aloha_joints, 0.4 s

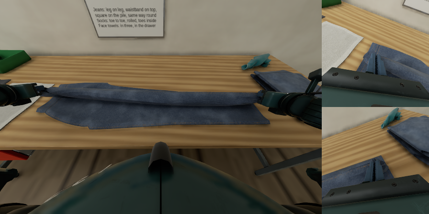R joints 58 102 -70 139 23 -51 82, 436 -411 925, 85 -20 -48, -22 -97 1, 4. L joints 56 102 -69 115 36 -29 65, 480 526 922, 85 20 -48, 23 -97 0, 4. Torso joints 286. Base. Head 0 48. Camera 109 0 1213, 67 0 -74, 0 -100 0
[0.982, 1.785, -1.204, 2.010, 0.630, -0.512, 1.141, 0.03, 1.016, 1.774, -1.228, 2.418, 0.393, -0.883, 1.427, 0.03, 0.286, 0.000, 0.000, 0.000, -0.001, 0.837]

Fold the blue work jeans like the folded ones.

[0.917, 1.874, -1.267, 2.030, 0.660, -0.372, 1.098, 0.00, 0.964, 1.948, -1.358, 2.454, 0.291, -0.627, 1.444, 0.00, 0.287, 0.000, 0.000, 0.000, -0.002, 0.837]
